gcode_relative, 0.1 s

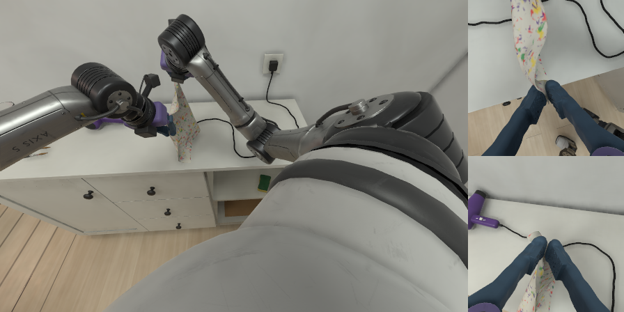R 575 -344 1066, 69 -27 -67, -61 -71 -34, 1. L 470 -211 997, 22 -45 -86, -74 -66 15, 2. Camera 90 -57 1339, 41 -47 -78, -75 -66 0

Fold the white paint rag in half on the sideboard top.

T1 G91 G1 X-1.5 Y-3.9 Z-0.1 A1.5 B0.5 C0.5 S0.2
T2 G91 G1 X-5.1 Y-2.6 Z10.2 A1.0 B1.9 C0.3 S0.3
